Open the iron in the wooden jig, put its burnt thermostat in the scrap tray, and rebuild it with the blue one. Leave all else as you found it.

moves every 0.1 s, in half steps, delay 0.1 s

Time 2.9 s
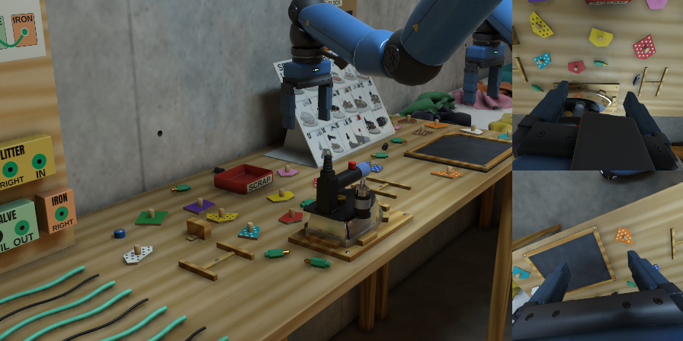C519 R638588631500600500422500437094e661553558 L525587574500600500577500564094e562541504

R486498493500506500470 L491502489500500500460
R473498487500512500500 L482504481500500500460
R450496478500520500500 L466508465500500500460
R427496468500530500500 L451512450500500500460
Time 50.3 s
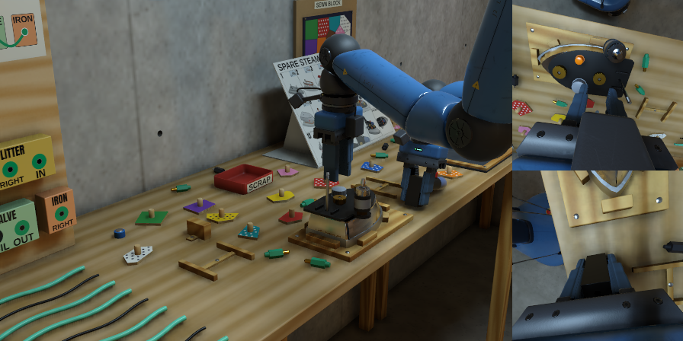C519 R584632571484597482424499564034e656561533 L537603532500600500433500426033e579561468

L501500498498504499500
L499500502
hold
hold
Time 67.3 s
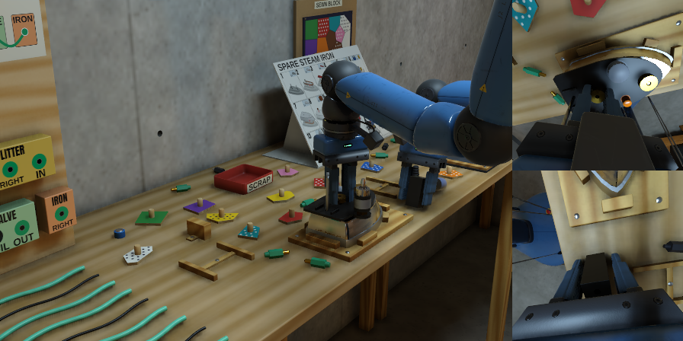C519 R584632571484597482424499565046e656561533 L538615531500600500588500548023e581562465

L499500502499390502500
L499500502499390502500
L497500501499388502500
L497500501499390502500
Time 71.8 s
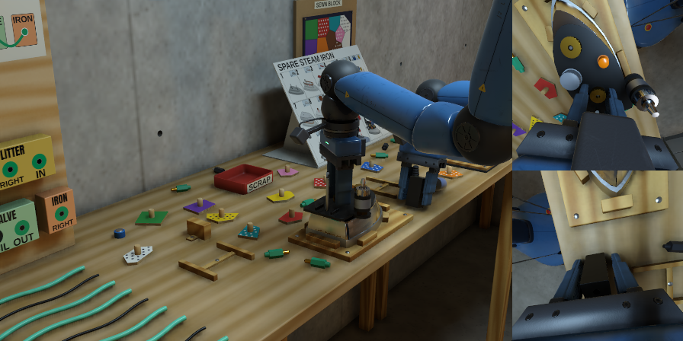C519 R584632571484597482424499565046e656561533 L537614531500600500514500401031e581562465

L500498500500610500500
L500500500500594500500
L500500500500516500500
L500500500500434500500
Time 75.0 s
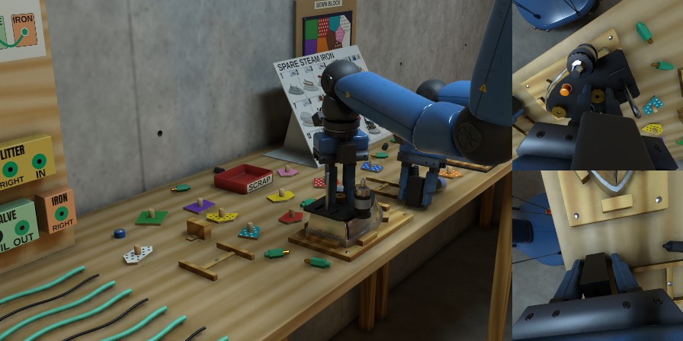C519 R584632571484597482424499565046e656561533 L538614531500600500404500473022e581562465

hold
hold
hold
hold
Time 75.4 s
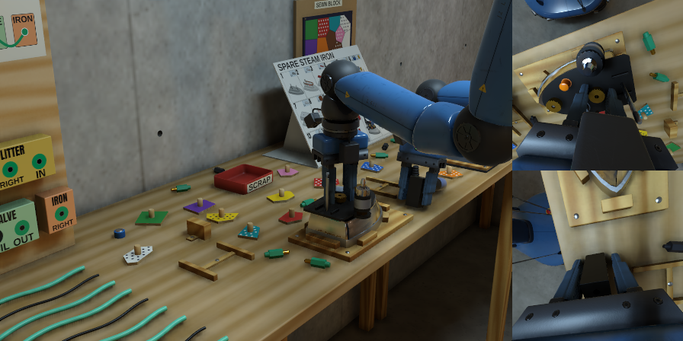C519 R584632571484597482424499564046e656561533 L537614531500600500407500464031e581562465

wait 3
L503498499
hold
hold
L500500500
hold
L500500500500506500500
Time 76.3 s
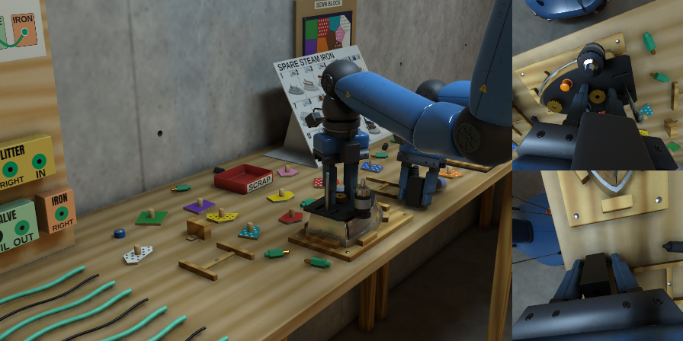C519 R584632571484597482424499565046e656561533 L538614531500600500407500464031e581562465

L500500500500546500500
L500500500500588500500
L500498500500606500500
L500498500500610500500
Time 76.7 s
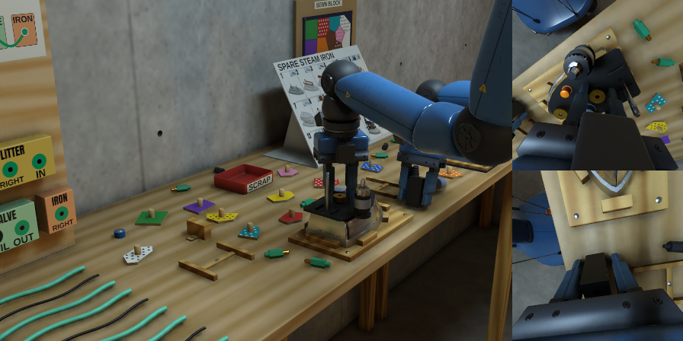C519 R584632571484597482424499565046e656561533 L538614531500600500400500497031e581562465

L500500500500610500500
L500500500500610500500
L500500500500610500500
L500500500500610500500
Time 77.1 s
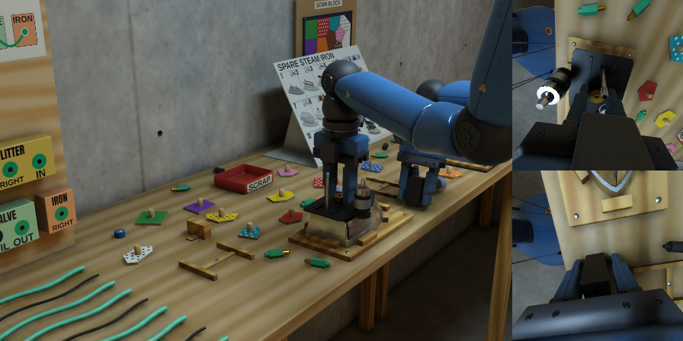C519 R584632571484597482424499565046e656561533 L538614531500600500431500572031e581562465

L501500498500610500500
L501500498501610498500
L500498500501612498500
L500498500500610500500
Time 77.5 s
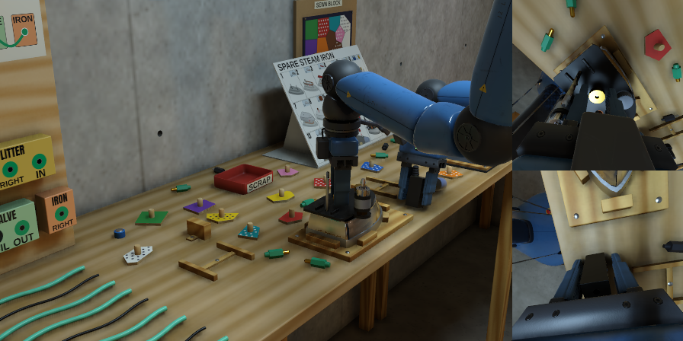C519 R584632571484597482424499565046e656561533 L538614531500600500507500600031e581562465

L500500500500610500500
L500500500500610500500
L500500500500610500500
L500500500500610500500
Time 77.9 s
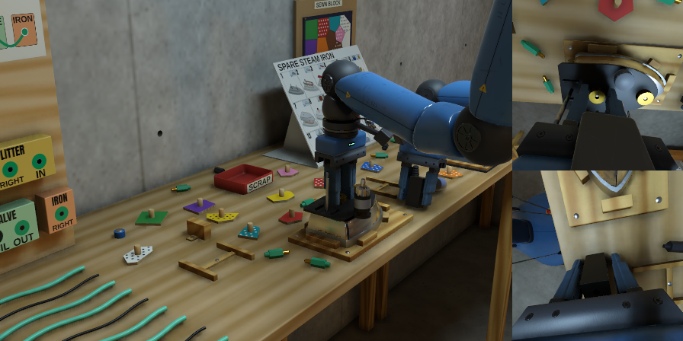C519 R584632571484597482424499565046e656561533 L538614531500600500579500561031e581562465

L500500500500610500500
L500498500500610500486
L500498500500608500500
L500500500500594500500
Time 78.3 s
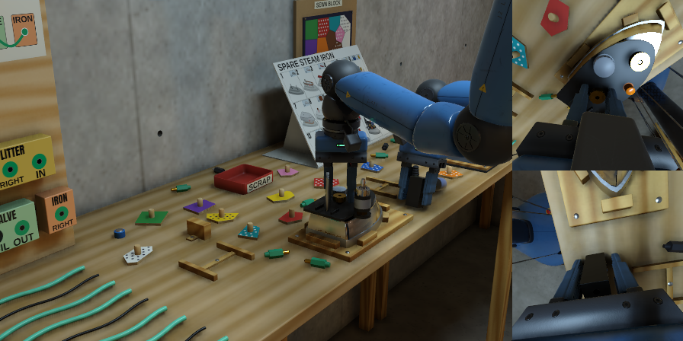C519 R584632571484597482424499565046e656561533 L538614531500600500598500482031e581562465

L500500500500518500500
L500500500500436500500
L500500500500396500500
R500500500 L500500500500390500493
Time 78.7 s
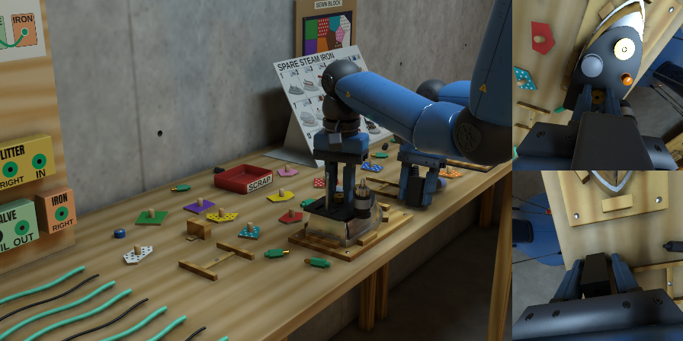C519 R584632571484597482424499565046e656561533 L538614531500600500594500467022e581562465

L500500500499390502504
L500500500499390502500
L501500498500390500500
L501500498500390500500
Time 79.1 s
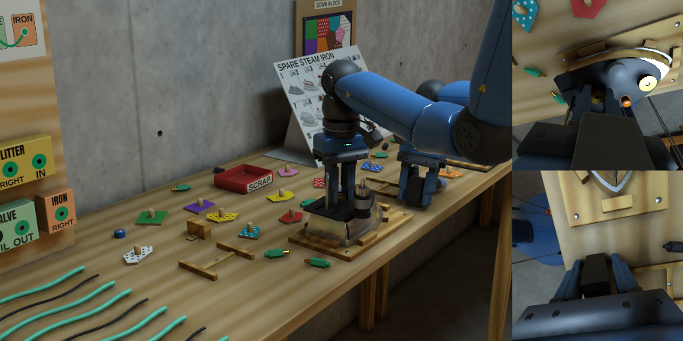C519 R584632571484597482424499565046e656561533 L537614531500600500588500548022e581562465

L501500498499390502500
L502500501500388500500
L502500501500390500500
L502500501500390500500
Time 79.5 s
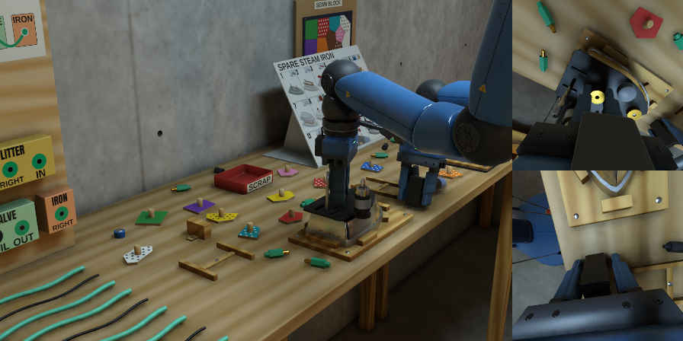C519 R584632571484597482424499564046e656561533 L537614531500600500522500597022e581562465

L502500501500390500500
L502500501500390500500
L502500501500390500500
L502500501500390500500
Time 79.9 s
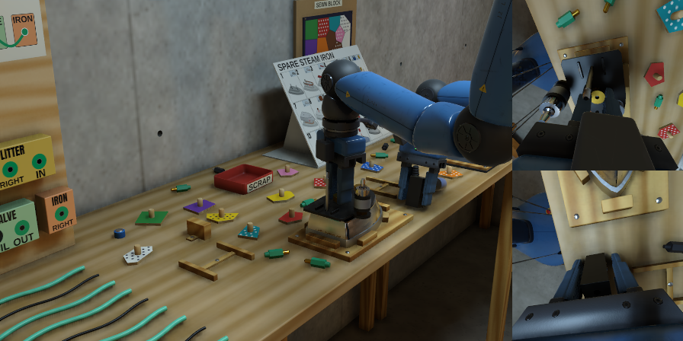C519 R584632571484597482424499564046e656561533 L537614531500600500443500582022e581562465

L502500501500390500500
L501500503500390500500
L501498503500390500500
L501498503500398500500
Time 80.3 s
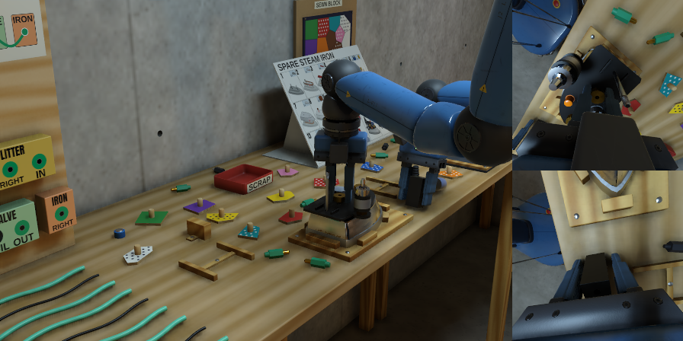C519 R584632571484597482424499565046e656561533 L538614531500600500401500512022e581562465

L501496503500436500500
hold
L499496502
hold
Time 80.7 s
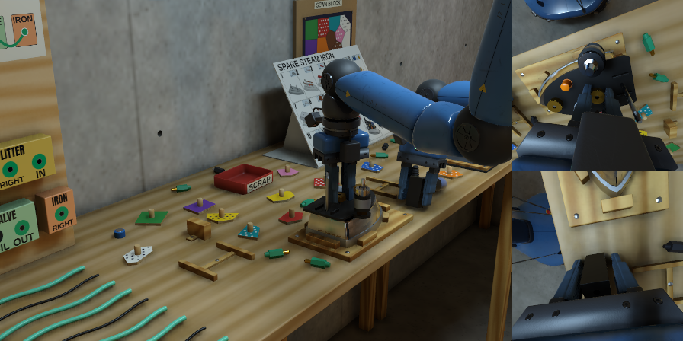C519 R584632571484597482424499565046e656561533 L538614531500600500407500463022e581562465

hold
hold
hold
L499488502
L499478502
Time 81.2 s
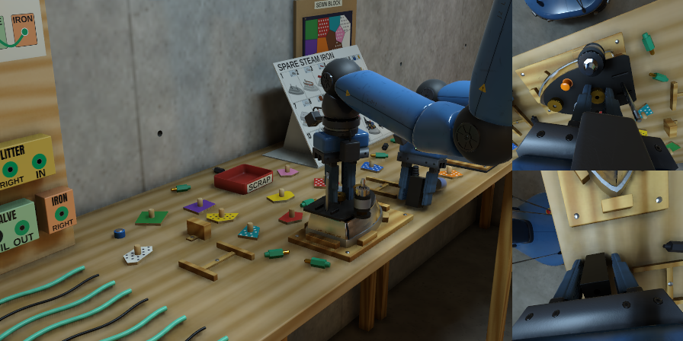C519 R584632571484597482424499565046e656561533 L538613531500600500407500464022e581562465

L495466504500506500500
L492458504500516500500
L479462510500536500500
L465470513500558500500
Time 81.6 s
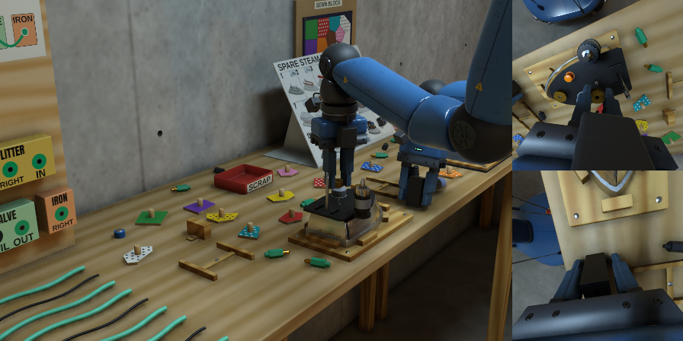C519 R584632571484597482424499565046e656561533 L536606532500600500404500473022e580562466

L456484509500580500500
L450494500500592500500
L451500484500598500500
L455500467500600500500
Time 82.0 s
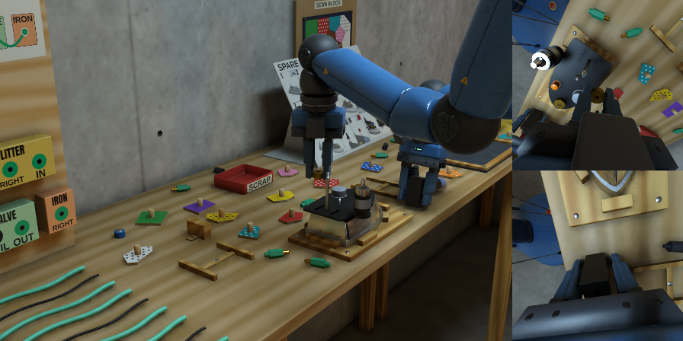C519 R584632571484597482424499565046e656561533 L526603533500600500406500534022e574560471

L460502456500600500500
L464506449500600500500
L471514447500602500500
L475522447500602500500
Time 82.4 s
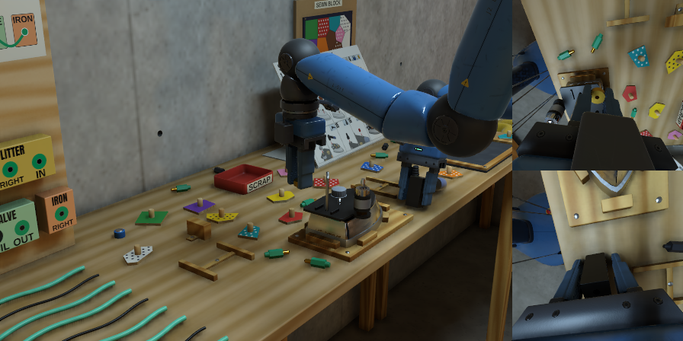C519 R584632571484597482424499565046e656561533 L517604523500600500455500589022e572560469

L479528449500600500500
L481534449500600500500
L482534447500602500500
L484534446500602500500
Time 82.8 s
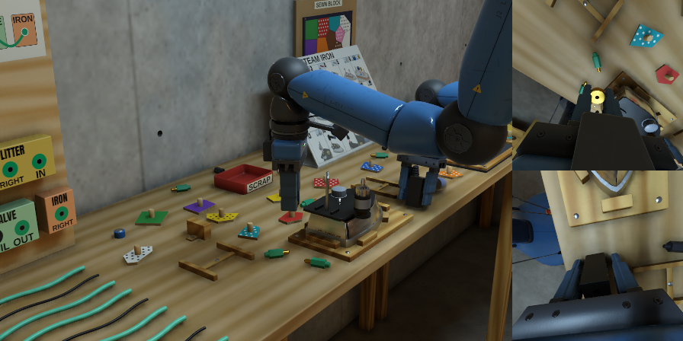C519 R584632571484597482424499565046e656561533 L512611512500600500530500596022e574561464

L485534447500600500500
L484534448500600500500
L485536451500596500500
L486540457500586500500
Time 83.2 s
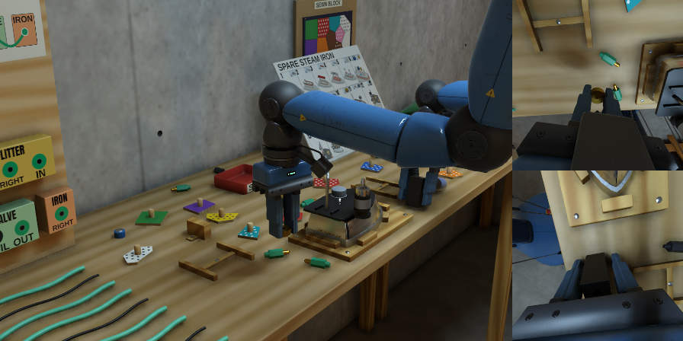C519 R584632571484597482424499565046e656561533 L509619500501600500587500549022e576562459

L489546466499566502500
L491550477501546503500
L496546488502524501500
L501538496500508500500
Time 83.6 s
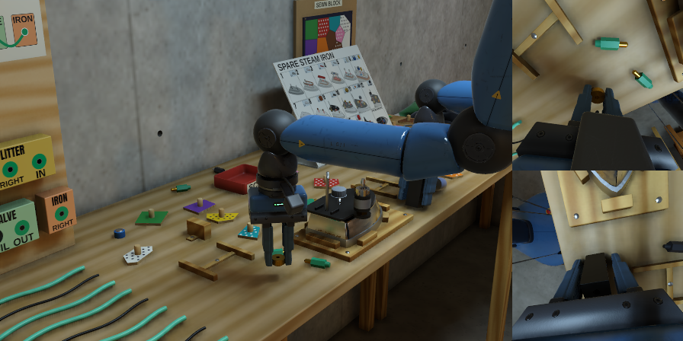C519 R584632571484597482424499565046e656561533 L506629494500600500600500507022e577562457

L500524500
L500512500500500500520
L500504500
hold
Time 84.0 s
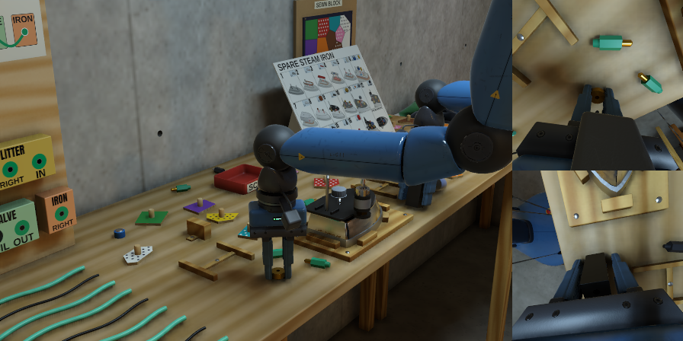C519 R584632571484597482424499565046e656561533 L506634494500600500600500505022e576562458

hold
hold
hold
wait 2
L500488500
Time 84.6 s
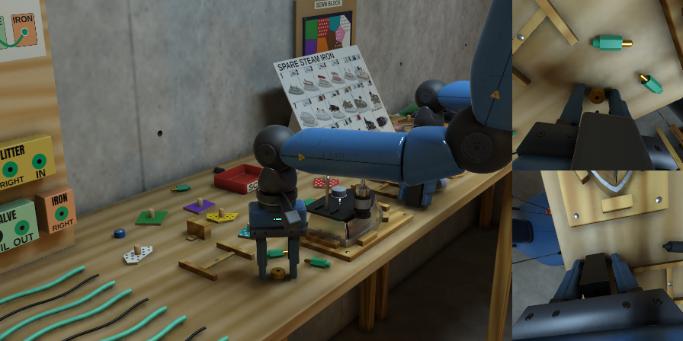C519 R584632571484597482424499565046e656561533 L506634494500600500600500505042e576562458

L502474501500502500491
L503460507500506500500
L503446517500516500500
L507440536500536500500
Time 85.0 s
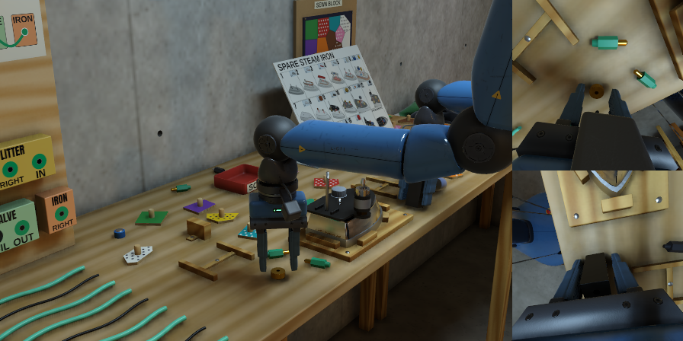C519 R584632571484597482424499565046e656561533 L506629494500600500600500503042e577562457

L510442557500558500500
L514448577500578500500
L516450590500590500500
L519452594499596497500
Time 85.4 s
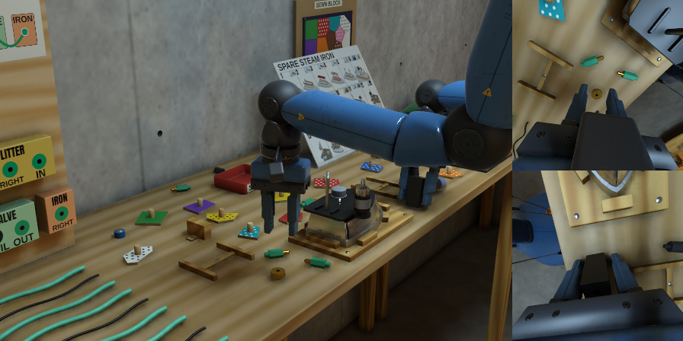C519 R584632571484597482424499565046e656561533 L509616506499600500593501462033e575562461

L520454593499598497500
L529460587501596498500
L544466578503596499500
L563476564500598500500
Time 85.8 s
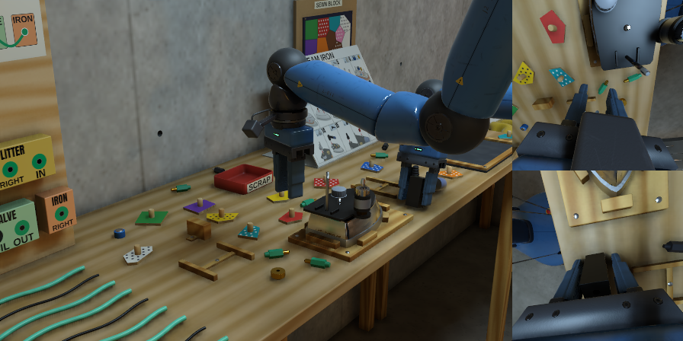C519 R584632571484597482424499565046e656561533 L514606526500600499543499410033e570559471

L580486554500598500500
L592496545501596498500
L599500540501596498500
L592500535501590498500
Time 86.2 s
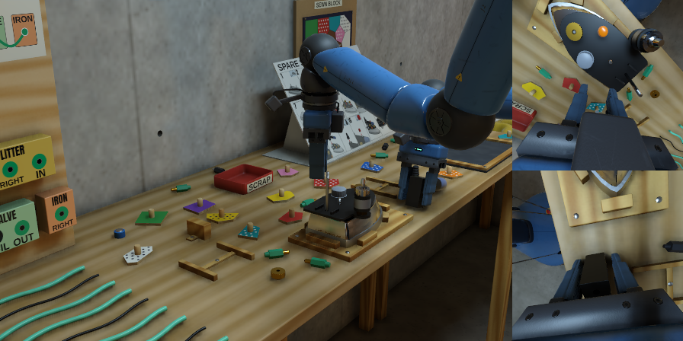C519 R584632571484597482424499565046e656561533 L531603539500600499470499404033e574559474

L578500531501578498500
L556500524501556498500
L536500515501536498500
L517500507501518498500
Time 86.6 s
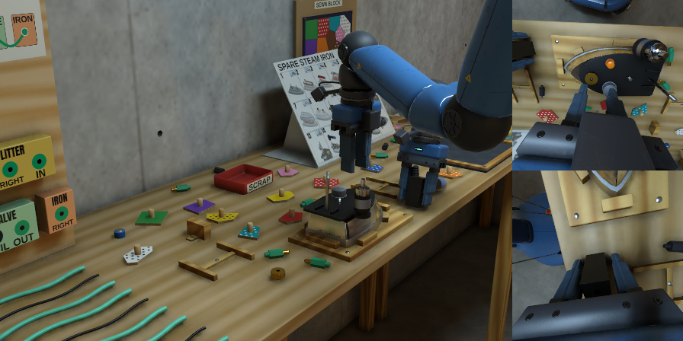C519 R584632571484597482424499565046e656561533 L548603546500600500423499436033e580560474

L506500502
hold
hold
L499506497
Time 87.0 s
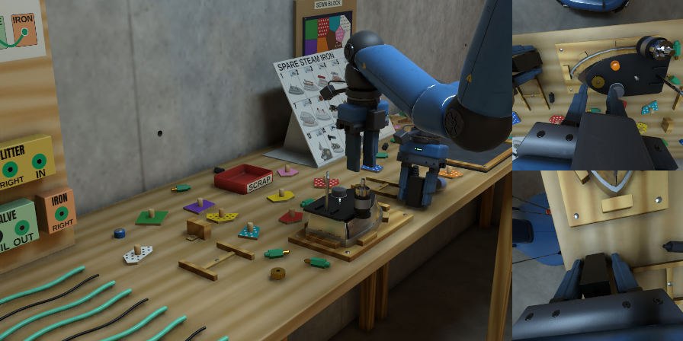C519 R584632571484597482424499565046e656561533 L550603546500600500418500443033e580560474

L501514498
L501526498
L501534498
L500538500
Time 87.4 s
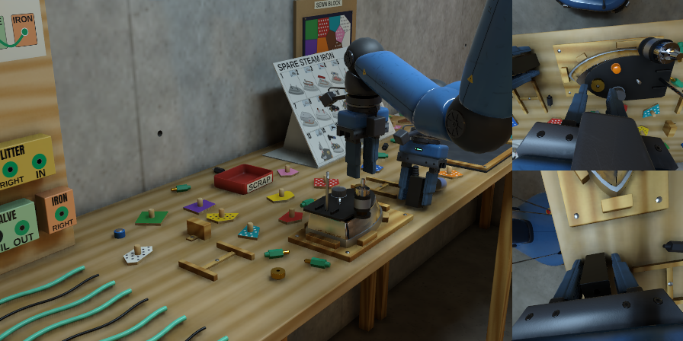C519 R584632571484597482424499565046e656561533 L550608546500600500418500443033e581560474

L500536500
L500528500
L500518500
hold
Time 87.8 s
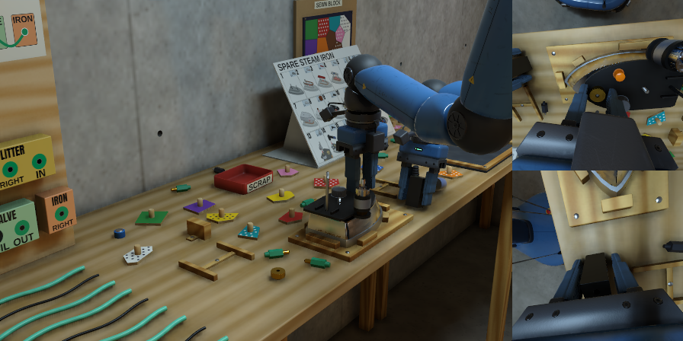C519 R584632571484597482424499565046e656561533 L550615546500600500418500443033e581560473

hold
L500500500500500500481
hold
hold
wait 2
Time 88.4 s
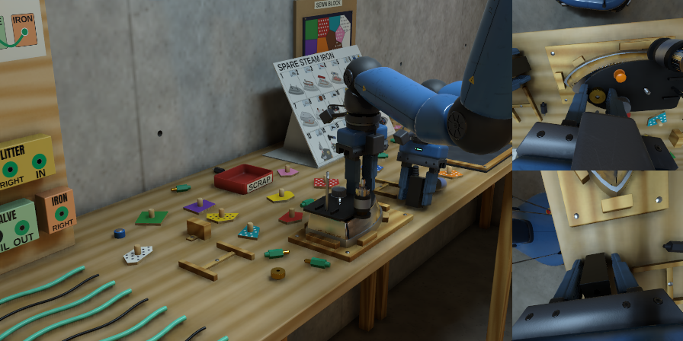C519 R584632571484597482424499565046e656561533 L550615546500600500418500443026e581560473

hold
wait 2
L500498500499454502500
L500498500499406502500
L500498500499390502500
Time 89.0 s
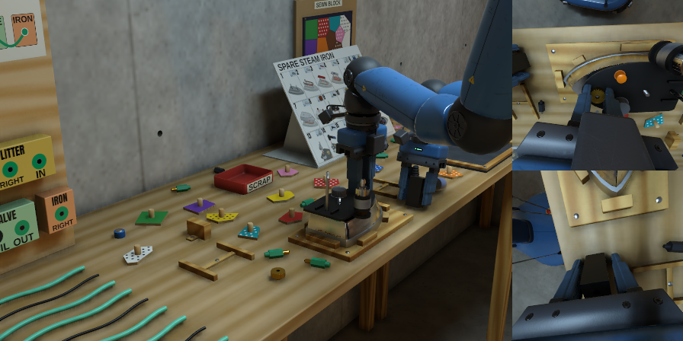C519 R584632571484597482424499565046e656561533 L550615546500600500427500432023e581560473

L500498500500390500500
L500498500500390500500
L502498501499390502500
L502498501499390502500
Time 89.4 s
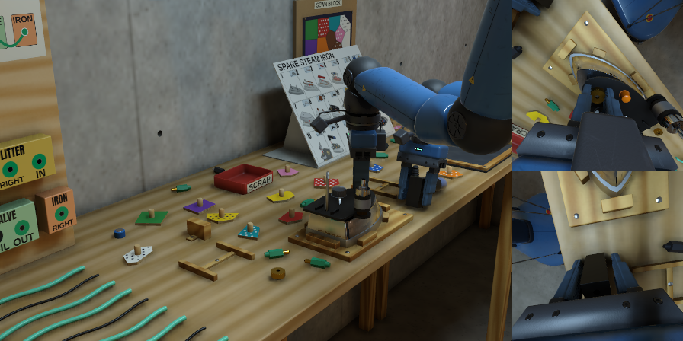C519 R584632571484597482424499565046e656561533 L550615546500600500501500400023e581560473

L502498501500390500500
L500498500500390500500
L500498500500390500500
L500498500500390500500
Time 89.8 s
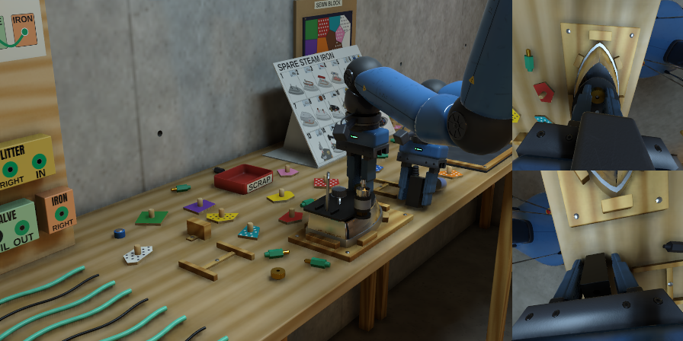C519 R584632571484597482424499565046e656561533 L550615546500600500575500434022e581560473

L500498500499388502500
L500498500499390502490
L499498502499390502500
L499498502499390502500
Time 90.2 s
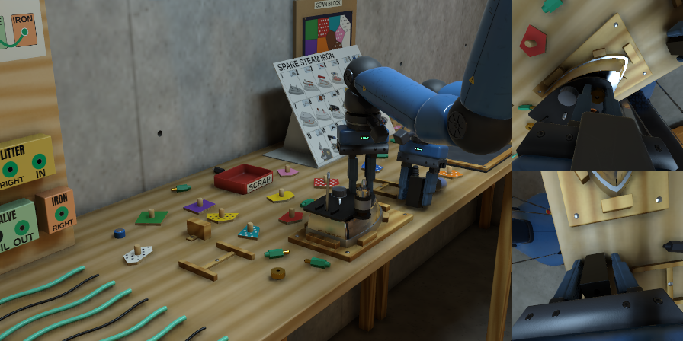C519 R584632571484597482424499565046e656561533 L550615546500600500599500512022e581560473

L499498502501390503500
L499498502501390503500
L499498502499388502500
L500498500500390500500
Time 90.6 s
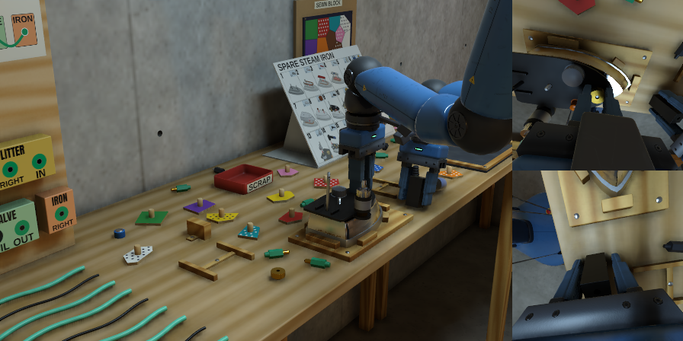C519 R584632571484597482424499565046e656561533 L550615546500600500558500581022e581560473

L500498500499390502500
L500498500499390502500
L500498500499390502500
L500498500500390500500
